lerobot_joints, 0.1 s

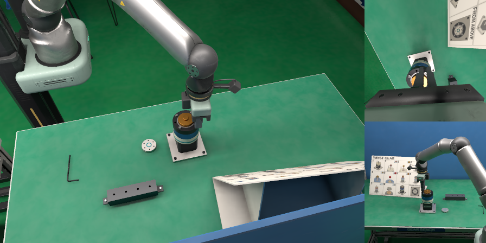R joints 53 43 6 78 -5 59 -37, 444 -462 147, 0 0 -100, -15 -99 0, 7. Torso joints 523. Camera 291 -962 827, 13 60 -79, 97 -23 -2
{"j1.pos": 52.7, "j2.pos": 43.2, "j3.pos": 6.4, "j4.pos": 78.4, "j5.pos": -5.3, "j6.pos": 58.9, "j7.pos": -36.6, "grip.pos": 7, "t1.pos": 522.8}

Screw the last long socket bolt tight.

{"j1.pos": 49.5, "j2.pos": 43.3, "j3.pos": 0.8, "j4.pos": 77.9, "j5.pos": -0.8, "j6.pos": 59.0, "j7.pos": -16.8, "grip.pos": 0, "t1.pos": 522.8}
